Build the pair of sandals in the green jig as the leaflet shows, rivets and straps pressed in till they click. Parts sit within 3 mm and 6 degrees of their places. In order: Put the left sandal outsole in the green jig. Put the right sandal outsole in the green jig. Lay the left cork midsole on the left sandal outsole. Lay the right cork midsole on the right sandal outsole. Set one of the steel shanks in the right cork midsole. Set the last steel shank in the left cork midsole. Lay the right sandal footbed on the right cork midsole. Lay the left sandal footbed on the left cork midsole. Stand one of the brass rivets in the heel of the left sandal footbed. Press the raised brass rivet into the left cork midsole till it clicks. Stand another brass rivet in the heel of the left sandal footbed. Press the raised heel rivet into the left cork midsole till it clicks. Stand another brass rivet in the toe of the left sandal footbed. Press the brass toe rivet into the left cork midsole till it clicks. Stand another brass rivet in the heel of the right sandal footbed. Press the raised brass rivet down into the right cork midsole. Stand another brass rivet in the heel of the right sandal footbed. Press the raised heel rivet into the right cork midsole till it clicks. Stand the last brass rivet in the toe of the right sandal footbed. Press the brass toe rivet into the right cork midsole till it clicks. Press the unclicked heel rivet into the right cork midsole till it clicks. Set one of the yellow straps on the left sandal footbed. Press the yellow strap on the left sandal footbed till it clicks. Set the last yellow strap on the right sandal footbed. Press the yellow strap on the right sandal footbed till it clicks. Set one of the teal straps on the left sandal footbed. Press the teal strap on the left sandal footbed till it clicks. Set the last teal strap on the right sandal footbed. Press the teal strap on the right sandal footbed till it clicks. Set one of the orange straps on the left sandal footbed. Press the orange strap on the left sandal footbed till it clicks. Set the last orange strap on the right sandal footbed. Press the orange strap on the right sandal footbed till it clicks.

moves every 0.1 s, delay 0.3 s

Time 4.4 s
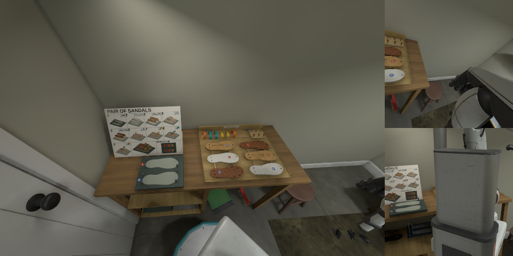C546 R646625280499600500567501574136t521485675i530648677m506648678r482650673l460647646e533536220 E543546

Rm502479455r503465437l506448435
Rr501494465l501487449
R500500500m500499494r500501488l500501482
Rt500501500i499501500r500501494l501502492
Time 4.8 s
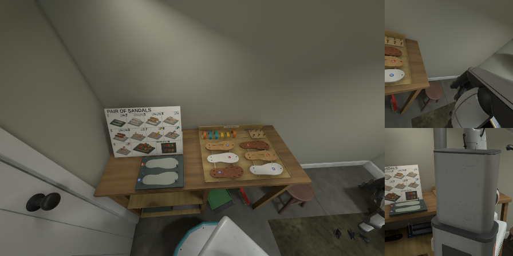C546 R646625280499600500567501574099t521484675i523644678m508566624r484562631l468568637e533536220 E543546

R498500505500499500500t500506501i499495500l501501497
R494501512500497500500t500511501i500490500
R490502520500496500500t500515501i500488500
R487503527500495501500t500513501i500489500
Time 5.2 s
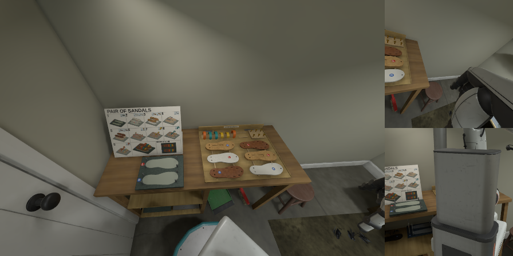C546 R646625280499600500567501574096t522485675i522643678m508561606r486557595l469554587e533536220 E543546

R483504533499493501500t500513500i500488500
R478504538499492500500t500512500i500488500
R474503540500491500500t500511500i500489500
R471503541501491501500t500511500i500488500
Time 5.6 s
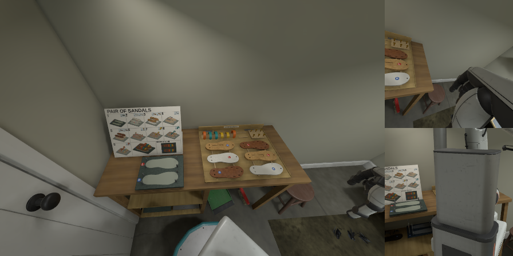C546 R642626288499600499563502578075t522500677i521630678m508561606r486557594l470555585e535536219 E543546

R468504541501491501500t500510500i500488500
R466504539501490500500t500509500i500489500
R464503537502490500500t500510500i500495500
R462503535502491501500t500501500i500497500
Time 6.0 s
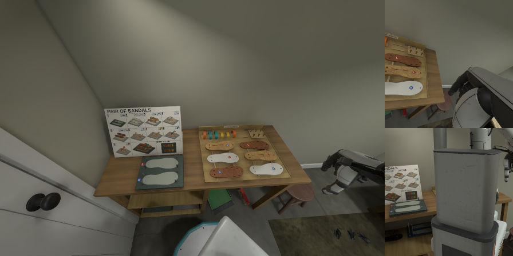C546 R631627305499600496552504585053t522514677i521615678m508561606r486557594l470555585e539535217 E543546

R460504534501491501500t501514498i502483497m500501497r500500498l500501497
R458504533501491501500t500501500i500499500m500501500r500499500l500500499
R457503530502491501500t500509499i500493499r500500499
R456503527502490501500t499498501i498508501r500500501
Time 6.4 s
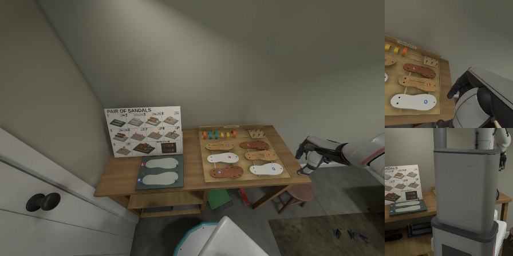C546 R615629322500600496540504592038t522524677i522606678m508561605r486557594l470555585e543535216 E543546

R455503524502491501500m500500501l501500501
R453503523502491501500
R452502521502491501500i500502500
R451502519502491501500
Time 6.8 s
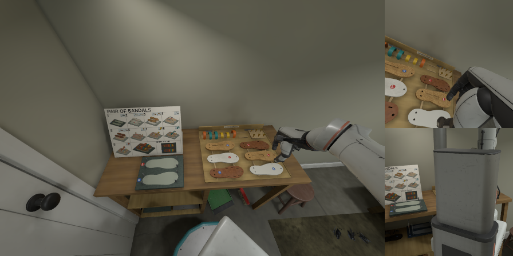C546 R597631335501600496526504596028t522531676i522600677m509562605r486557593l469555584e547534217 E543546

R451502516502491501500
R450502514502491502500
R450502512502491502500
R452502509501491502500
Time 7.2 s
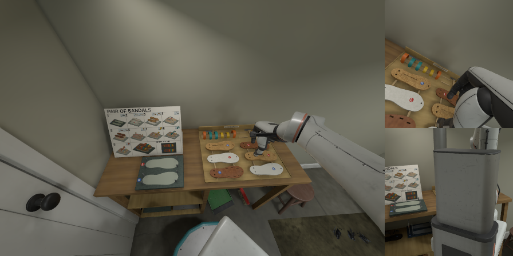C546 R576633344502600497513503599033t521528677i522604678m509562606r486557594l470555585e550534218 E543546

R457501506501492502500
R463501504502493502500
R471501501502495502500
R478501500501496502500
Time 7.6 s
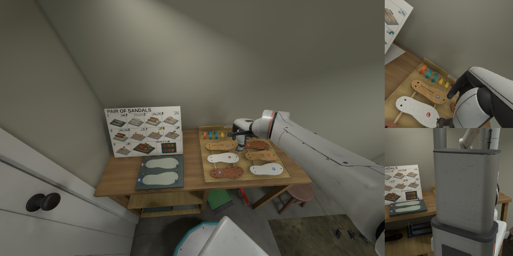C546 R555634350502600498499502600034t521528677i522605678m509562606r486557594l470555585e552534221 E543546

R487499500
hold
R500499499
hold
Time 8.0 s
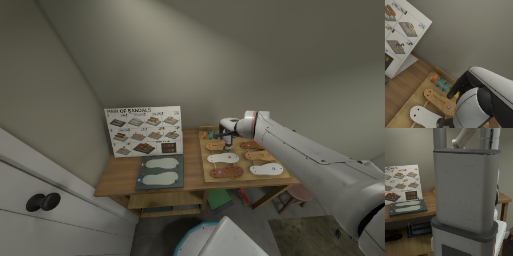C546 R541635351501600500491500600034t521528677i522605678m509562606r486557594l470555585e552534222 E543546

hold
hold
hold
R501498498
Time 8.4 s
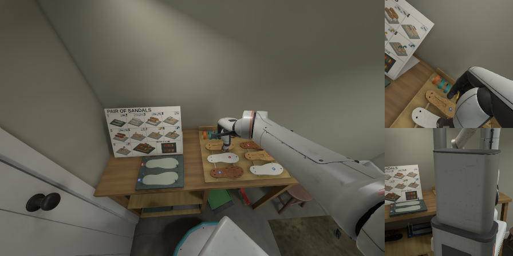C546 R540635351500600500490500600034t521528677i522605678m509562606r486557594l470555585e552534222 E543546

hold
hold
hold
R501500499
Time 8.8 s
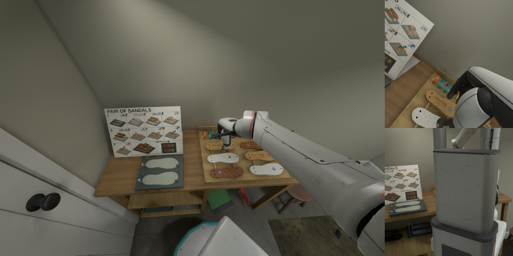C546 R540634351500600500490500600034t521528677i522605678m509562606r486557594l470555585e552534222 E543546

R501505499e500505501
R501512499e500513501
R501519499e500519501
R501523499e500521502
R501525499e500521502
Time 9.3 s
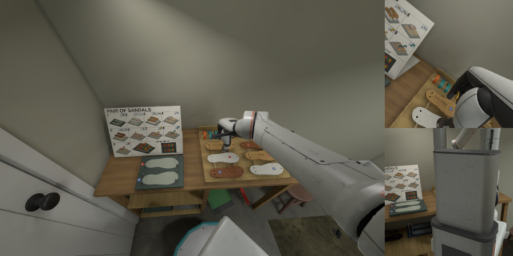C546 R540635351500600500490500600034t521528677i522605678m509562606r486557594l470555585e552533222 E543546

R500522499e500521501
R500520499e500520500
R501518499e500520500
R501518499e500520500
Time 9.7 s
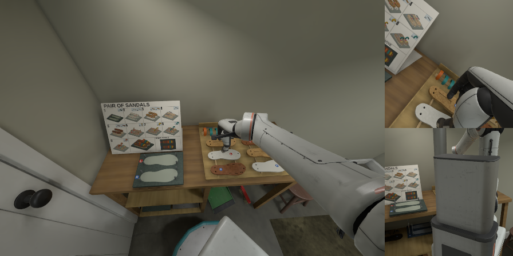C546 R540636351500600500490500600034t521528677i522605678m509562606r486557594l470555585e552534222 E543546

R501517500e500520500
R500519499e500520500
R500516499e500520499
R500510499e500518497
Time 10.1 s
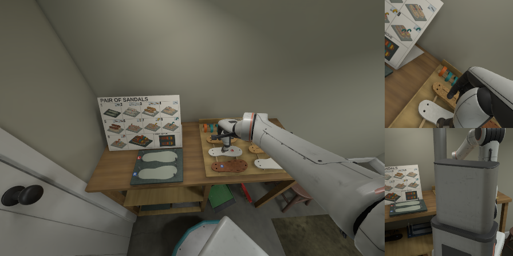C546 R540636351500600500490500600034t521528677i522605678m509562606r486557594l470555585e552533222 E543546

hold
R501499499
hold
hold
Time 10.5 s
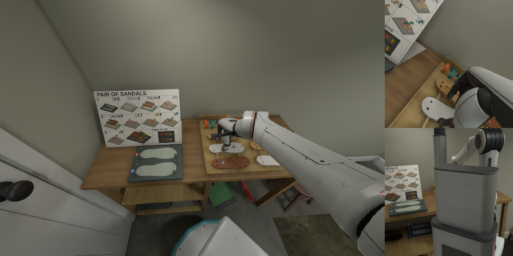C546 R540634351500600500490500600034t521528677i522605678m509562606r486557594l470555585e552534221 E543546

hold
R501505500
R501511500
R501514500
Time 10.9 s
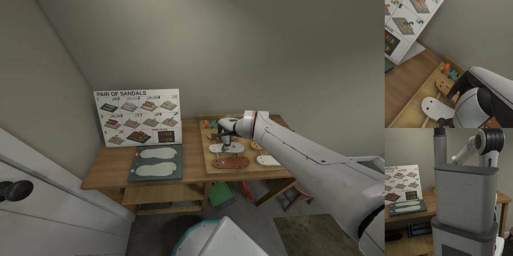C546 R540634351500600500490500600034t521528677i522605678m509562606r486557594l470555585e552534221 E543546

R501514499500500500500
R501514498
R501513496
R501509494
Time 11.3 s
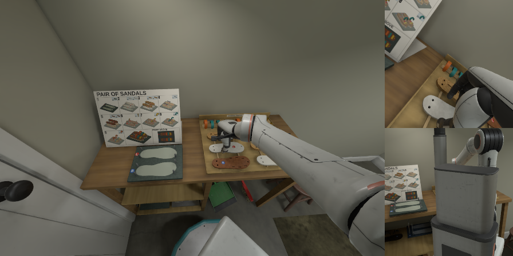C546 R540639351500600500490500600034t521528677i522605678m509562606r486557594l470555585e552534223 E543546

R501506494
R501503495
hold
hold
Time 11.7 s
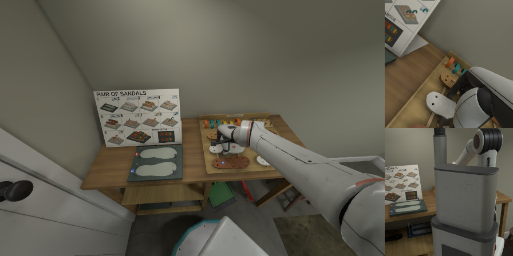C546 R540644350500600500490500600034t521528677i522605678m509562606r486557594l470555585e552534225 E543546

Rt500498500
Rt500503500i500498500
Rt500509500i500493500
Rt500512500i500489500
Rt500503500i499500500
R500501500t501510497i501493498m500500498r500500498l500500498
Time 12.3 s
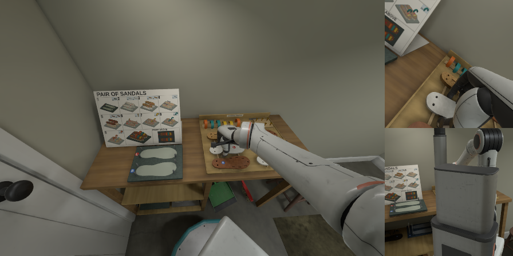C546 R540645349500600500490500600031t521531677i522603678m509562605r486557594l470555585e552534224 E543546

Rt501519495i502484496m500499495r500500496l500500496
R500499500t502526493i503476494r500500496l501500496
R500492500m500500495r500500496l501501496
R500482500t502525494i503476494m500500495r500500496l501501496
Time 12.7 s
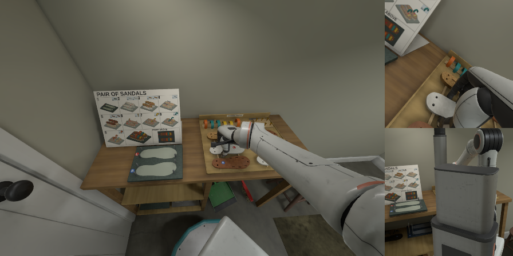C546 R540645349500600499490501600029t521532677i522602678m509562604r486557593l470555584e552534224 E543546

R498472499r500501496
R493468498m500500496r500501496l500501497
R477474498m500500496r500501496l500501497
R460483497
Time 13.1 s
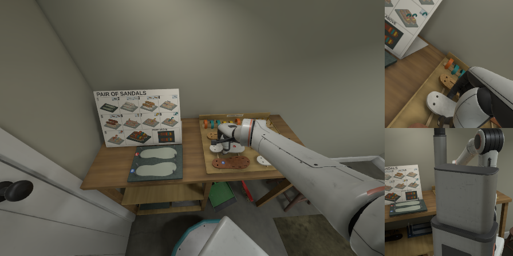C546 R540638349500600500491500600027t521533676i522601678m509561597r486557586l470557578e552534221 E543546

R450492496m500500496r499501496l500501497
R447497496
R446500496m500501497r499502498l500501498
R446499496500501501500
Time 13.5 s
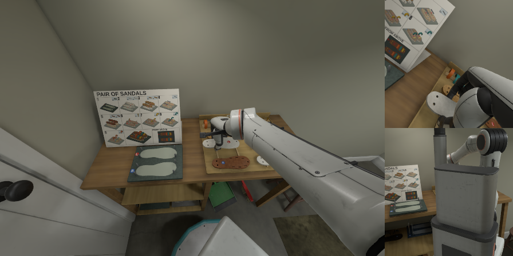C546 R528630348500600500491500600027t521533676i522601678m509561593r486558583l470558575e553534219 E543546

R447500496m500502498r500502499l500501499
R447500496
R447500495
R447499495
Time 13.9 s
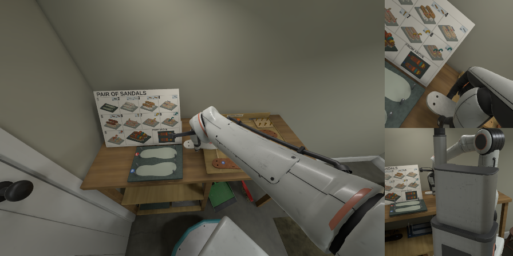C546 R504630347501600500492500600027t521533676i522601678m509562590r486559580l469559573e553534224 E543546

R447500496499500501500
R447500496
R449500496500500501500
R452500496
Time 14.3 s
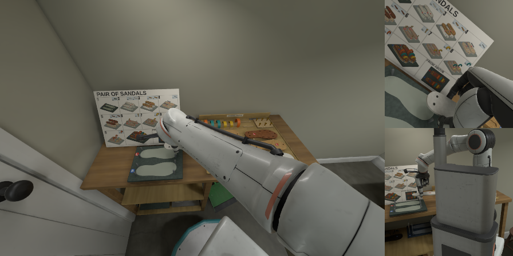C546 R477630344501600500492500600028t521533676i522601678m509564589r486560580l469560572e546534234 E543546

R460503497
R467506498
R479510499
R489513499
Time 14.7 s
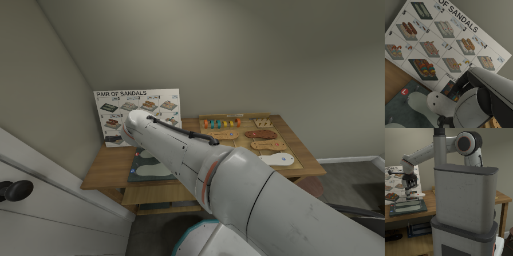C546 R459630343501600500492500600028t522533676i522601678m509564589r486560580l469560572e538536240 E543546

R497508499
hold
R502499500500500501500
hold
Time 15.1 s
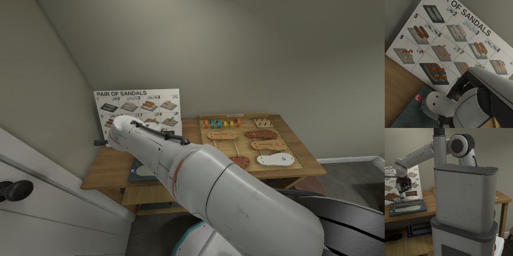C546 R450635342501600500492500600028t522533676i522601678m509564589r486560580l469560572e532538245 E543546

hold
R502502499501503500500
R503507499501505499500
R502511500
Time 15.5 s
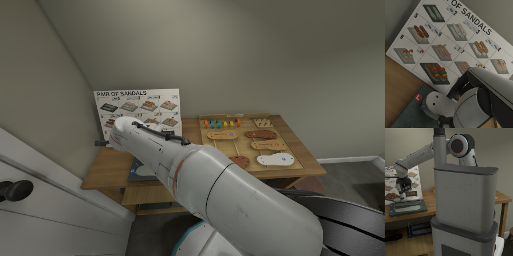C546 R450635342500600500492500600028t522533676i522601678m509564589r486560580l469560572e532538245 E543546

R501512500
R501511499
R501510499
R501506500
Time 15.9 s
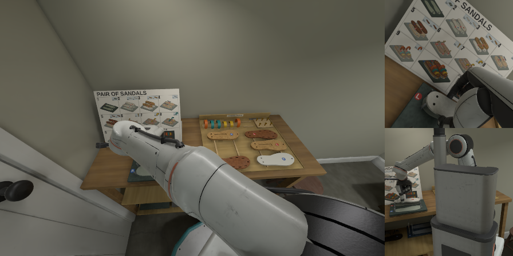C546 R451639343501600501497499600028t522533676i522601678m509564589r486560580l469560572e530539245 E543546

hold
hold
Rt501519496i502482496r500501499
Rt500506499i500494499r500501500
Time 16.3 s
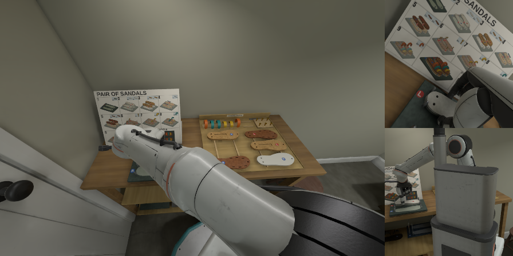C546 R451643343501600500497500600028t521533676i522601678m509564589r486560580l469560572e529539246 E543546

Rt500499500i500501500r500499500
Rt500499500i500501500r500499500
R501501499t500498500i501501500
Rt500497500i500501500
Rt500496500i500502500
Rt500496500
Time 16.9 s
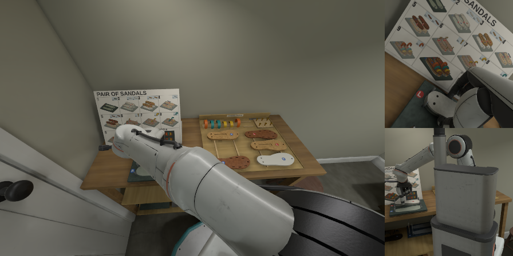C546 R451643343501600500497500600030t522532676i521604678m509564589r486560580l469560572e529539247 E543546

R501499499t500496501
R501492499t500496501
R502484499
R509477499i500499500m500499506r500499505l501498504
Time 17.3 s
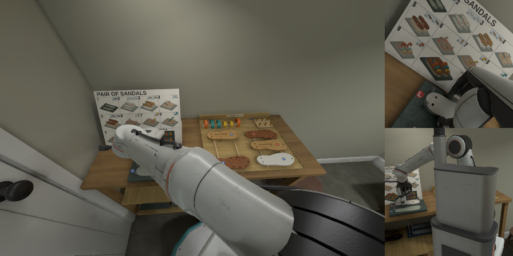C546 R451643343501600500497500600033t521530676i522606678m509564589r486560580l469560572e529539247 E543546

R519476498m500499508
R532482498i500500501m500499508r500498510l501497508
R544491497i500501500m500500509l500499505
R551496497m500500508r500499506l500500505
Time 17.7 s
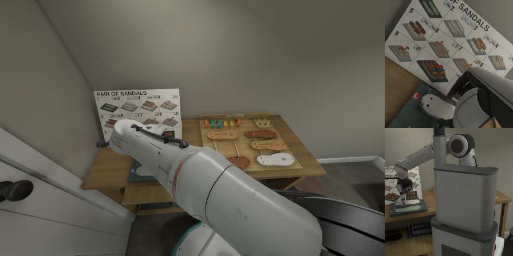C546 R453635342501600501497499600036t521527677i521606678m509563592r486559582l469558574e532538245 E543546

R553498496m500500507r500500503l500500502
R553499496m500500503r500500503l501500502
R554500496m500500502l501500502
R554500496l501500502
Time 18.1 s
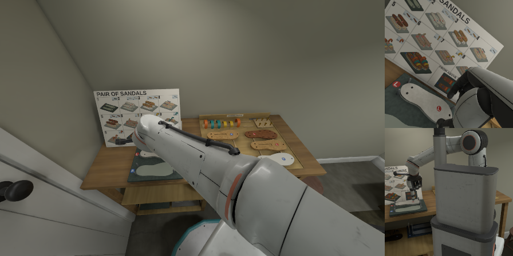C546 R472632341500600501496499600036t522527677i522606678m509562603r486557591l469557581e543535236 E543546

R552499496500499499500l500499502
R553499496l500499501
R554499496
R554499496
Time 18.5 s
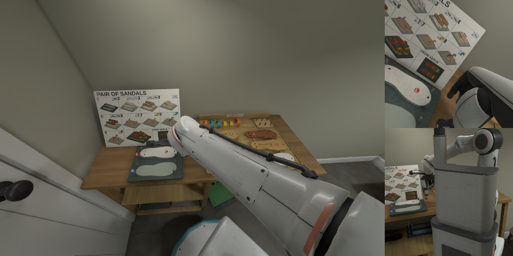C546 R495632340500600501496499600036t522527677i522607678m509562605r486557593l470556583e553534225 E543546

R554499496
R553500496
R553500495499500499500
R553499496
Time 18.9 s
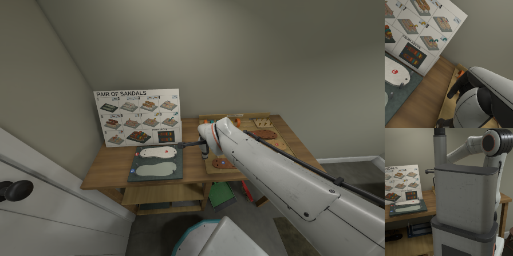C546 R521632338500600501495499600036t521527677i522607678m509562605r486557593l469556584e557535211 E543546

R554499496500500499500
R553500496
R554499495
R554499495499499499500
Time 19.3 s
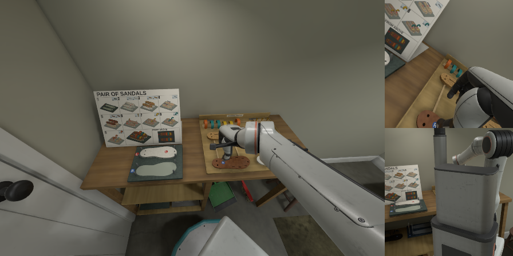C546 R541632337499600500495500600036t521527677i522607678m509562605r486557593l469556584e554536206 E543546

R554500496
R555500496
R553501495
R550500496
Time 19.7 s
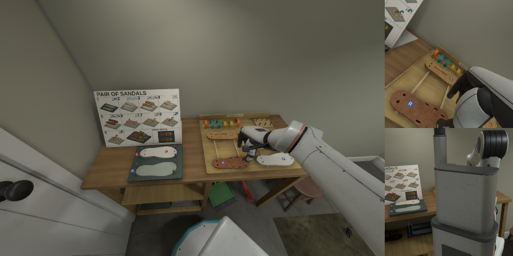C546 R564632335498600500494500600036t521527677i522607678m509562605r486557593l469556584e548536207 E543546

R548501496
R543503497
R534506497
R522510498
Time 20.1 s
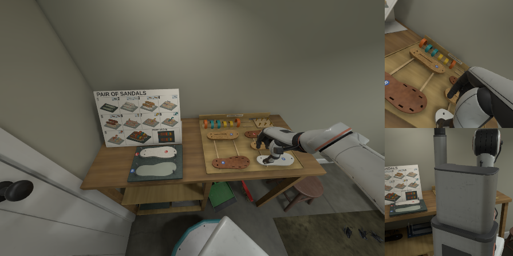C546 R587632334498600500494500600036t521527677i522607678m509562605r486557593l469556584e546535215 E543546

R512511499
R505508499
hold
hold
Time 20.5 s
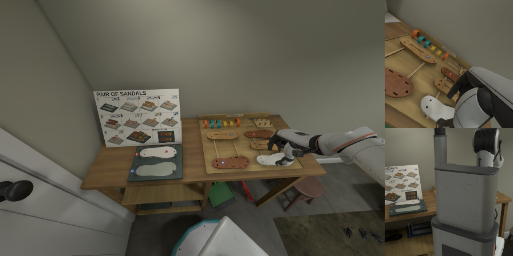C546 R599635333498600500494500600036t521527677i522607678m509562605r486557593l469556584e549534223 E543546

hold
hold
hold
hold
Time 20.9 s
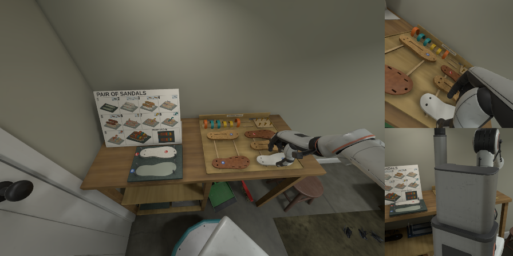C546 R600636333499600500494500600036t521527677i522607678m509562605r486557593l469556584e550534224 E543546

R499500499
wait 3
R500505500i500499500
R499510500500499499500
R499514500
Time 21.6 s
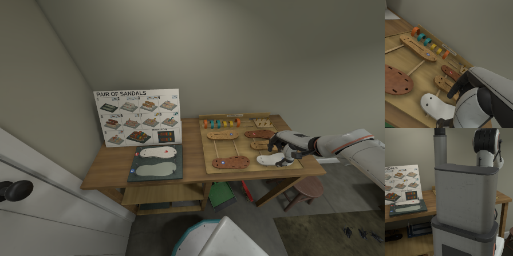C546 R600637333499600500494500600036t521527677i522607678m509562605r486557593l469556584e550534224 E543546

R499513500501500500500
R500512500
R500508499
R500503499
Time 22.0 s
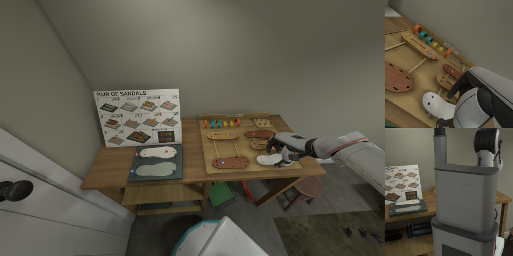C546 R599641333500600499493501600036t521527677i522606678m509562605r486557593l469556584e552534226 E543546

R500501499
hold
hold
Rt500504500i500498500
